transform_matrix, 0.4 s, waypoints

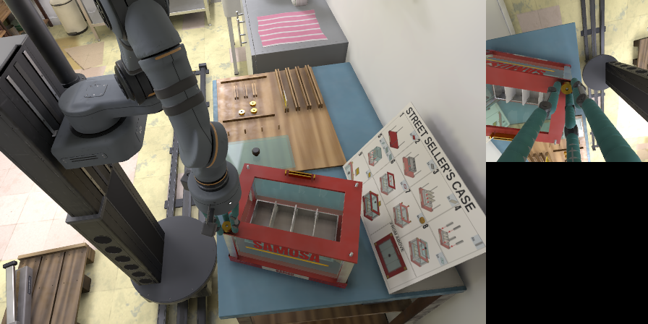R 361 -279 198, 0 1 -100, -85 -53 0, 26. Base. Camera 439 -643 875, -3 63 -77, 99 -9 -10
matrix: 0.534 -0.845 -0.004 0.361 -0.845 -0.534 0.011 -0.279 -0.012 -0.002 -1.000 0.198; gripper: 0.026
base: 0.000 0.000 0.000

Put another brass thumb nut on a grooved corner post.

matrix: 0.532 -0.847 -0.003 0.362 -0.847 -0.532 0.011 -0.279 -0.011 -0.003 -1.000 0.207; gripper: 0.037
